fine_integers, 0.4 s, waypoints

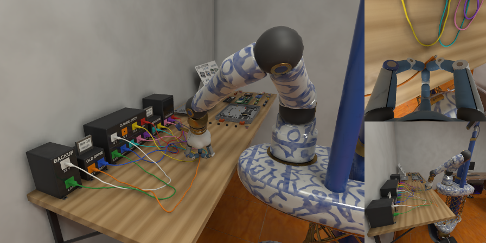R 375 62 44, 13 -39 -91, -65 -73 21, 6, tips 0 -11 132, 10 6 131, -9 6 132. Base. Camera 42 841 494, 43 -83 -34, -89 -45 -4
37468,6235,4368,26238,-9491,3734,585,0,-1075,13241,1005,575,13080,-858,595,13249,0,0,0

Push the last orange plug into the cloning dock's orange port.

38727,6570,5571,26524,-7269,5103,0,0,-775,13041,855,476,13030,-559,190,12949,3,0,-1
